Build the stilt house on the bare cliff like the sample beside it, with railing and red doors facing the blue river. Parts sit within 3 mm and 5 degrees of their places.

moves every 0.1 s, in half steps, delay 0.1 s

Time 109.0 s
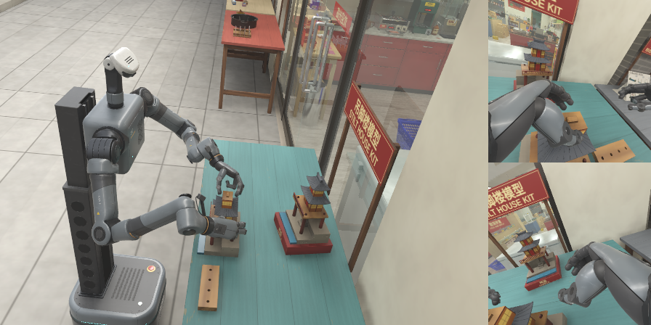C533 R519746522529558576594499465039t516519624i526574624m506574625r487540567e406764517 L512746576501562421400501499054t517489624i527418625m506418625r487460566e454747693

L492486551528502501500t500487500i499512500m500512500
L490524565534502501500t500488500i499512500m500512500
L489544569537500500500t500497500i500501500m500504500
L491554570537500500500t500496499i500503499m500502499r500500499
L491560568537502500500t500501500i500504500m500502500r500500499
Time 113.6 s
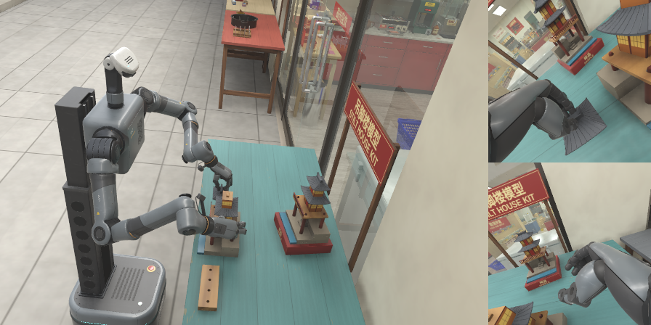C533 R519746522529558576594499465039t516519624i526574624m506574625r487540567e406764517 L506782625501600500400501501006t517467623i524443625m506444624r487458556e451734712

L506406459e542474466
L506408455e544474456
L507412447e546474447
L507418440e547472437
L508424434
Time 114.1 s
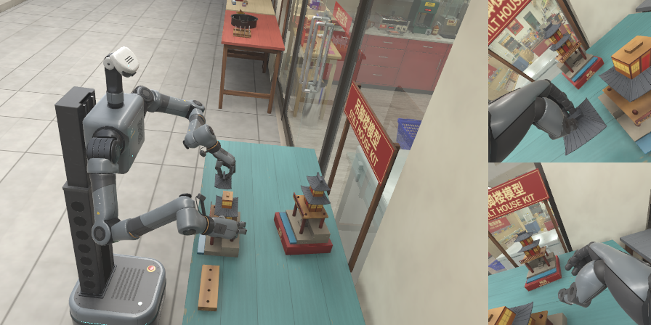C533 R519746522529558576594499465039t516519624i526574624m506574625r487540567e405763517 L508757614500600500400500501006t517467623i524443625m506444624r487458556e463726702

L510428428
L511434422501498498500
L510442418
L510454413
L511466410e517464412
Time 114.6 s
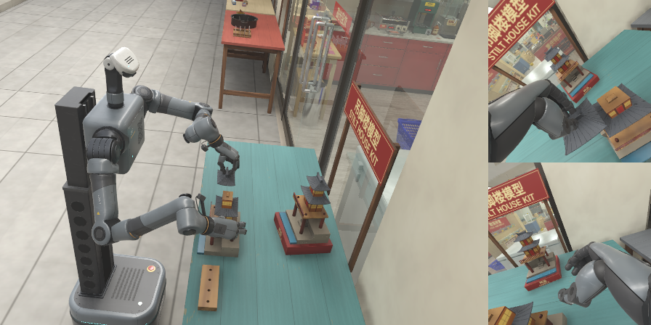C533 R519746522529559576594499465039t516519624i526574624m506574625r487540567e406764517 L510738593501600500400501500006t517467623i524443625m506444624r487458556e473718679

L511492416e509472421
L510514428
L507528457
L502530486
L502520501
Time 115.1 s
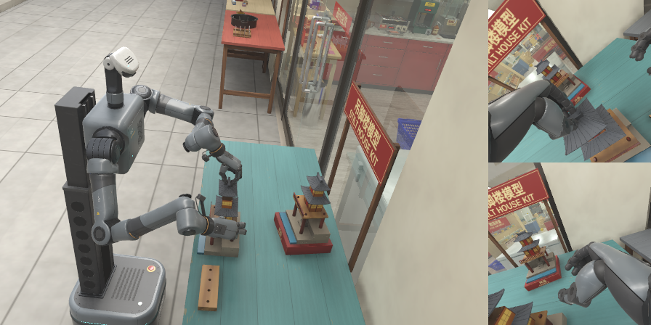C533 R519746522529558576594499465039t516519624i526574624m506574625r487540567e405763517 L513738572500600501400500500006t517467623i524443625m506444624r487458556e475714660

L500506504
L499500502498498499500
hold
L500500500500500500500
hold
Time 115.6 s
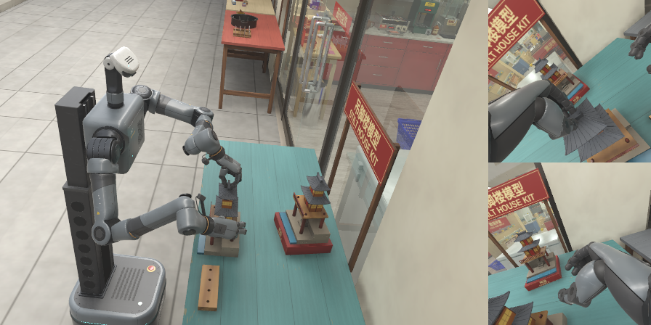C533 R519746522529558576594499465039t516519624i526574624m506574625r487540567e405763517 L513739573501600500400501499006t517467623i524443625m506444624r487458556e475714661

L499502502499502497500
L497504501498506495500
L497504501498506495500
L498504499497506497500
L500506500
